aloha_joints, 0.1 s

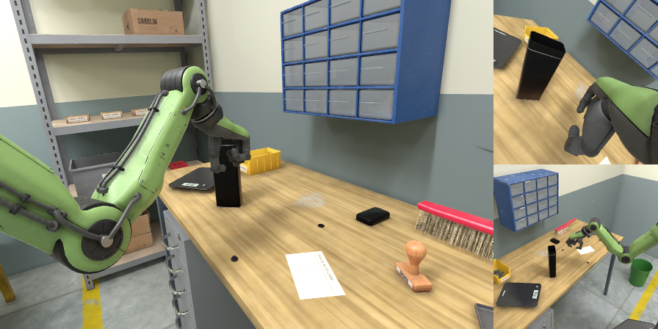R joints 30 5 106 -98 9, 593 -192 154, 2 2 -100, 99 -17 2, 14, tips 17 27 106, 17 68 107, 7 43 74, -10 40 66. Torso joints 660. Camera 105 -591 352, 78 56 -28, 57 -82 -7
[0.521, 0.083, 1.852, -1.711, 0.158, 0.15, 0.017, 0.027, 0.106, 0.017, 0.068, 0.107, 0.007, 0.043, 0.074, -0.010, 0.040, 0.066, 0.660]

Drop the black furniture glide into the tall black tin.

[0.387, 0.151, 1.926, -1.676, 0.257, 0.15, 0.017, 0.026, 0.107, 0.017, 0.067, 0.108, 0.007, 0.043, 0.074, -0.010, 0.040, 0.066, 0.660]
